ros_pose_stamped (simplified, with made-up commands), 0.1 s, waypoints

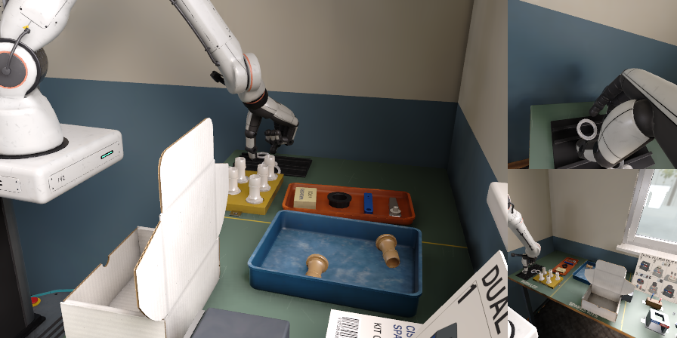R 474 416 30, -18 14 -97, 51 86 3, 31, tips 21 30 177, 22 103 178, 9 62 105, -14 57 93, -30 55 84. Base. Camera 866 -813 478, -30 88 -36, 95 33 0
pose: {position: {x: 0.4742, y: 0.4156, z: 0.0298}, orientation: {x: -0.261, y: -0.959, z: -0.046, w: 0.105}}
gripper: {position: 0.0312}
thumb: {thumb_x: 0.0213, thumb_y: 0.0300, thumb_z: 0.1766}
index: {index_x: 0.0218, index_y: 0.1033, index_z: 0.1784}
middle: {middle_x: 0.0089, middle_y: 0.0617, middle_z: 0.1053}
ring: {ring_x: -0.0138, ring_y: 0.0569, ring_z: 0.0935}
little: {little_x: -0.0301, little_y: 0.0551, little_z: 0.0843}
base: {forward: 0.0000, left: 0.0000, turn_left: 0.000}

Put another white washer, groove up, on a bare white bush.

pose: {position: {x: 0.4745, y: 0.4154, z: 0.0252}, orientation: {x: -0.261, y: -0.958, z: -0.048, w: 0.104}}
gripper: {position: 0.0315}
thumb: {thumb_x: 0.0214, thumb_y: 0.0300, thumb_z: 0.1767}
index: {index_x: 0.0217, index_y: 0.1030, index_z: 0.1783}
middle: {middle_x: 0.0093, middle_y: 0.0619, middle_z: 0.1047}
ring: {ring_x: -0.0138, ring_y: 0.0574, ring_z: 0.0934}
little: {little_x: -0.0298, little_y: 0.0551, little_z: 0.0844}
base: {forward: -0.0008, left: -0.0004, turn_left: 0.000}
